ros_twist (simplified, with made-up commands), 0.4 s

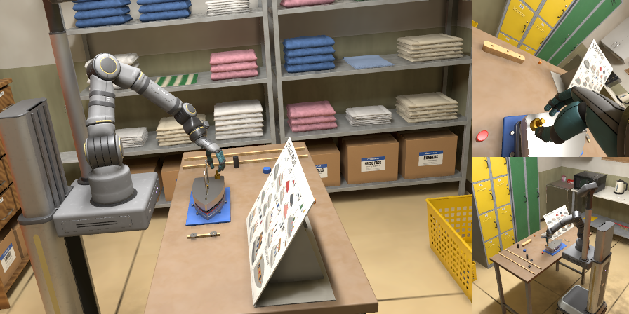R 387 157 106, 5 1 -100, 70 -72 3, 30, tips 13 18 105, 20 61 106, 5 60 105. Base. Camera 495 -1364 728, -2 93 -36, 100 -1 -9

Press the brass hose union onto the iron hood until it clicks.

twist: {linear: {x: -0.002, y: -0.001, z: -0.055}, angular: {x: 0.00, y: 0.00, z: 0.00}}
gripper: {position: 0.030}
thumb: {thumb_x: 0.000, thumb_y: 0.000, thumb_z: 0.000}
index: {index_x: 0.000, index_y: 0.000, index_z: 0.000}
middle: {middle_x: 0.000, middle_y: 0.000, middle_z: 0.000}
cmd_vel: {linear: {x: 0.000, y: 0.000}, angular: {z: 0.000}}
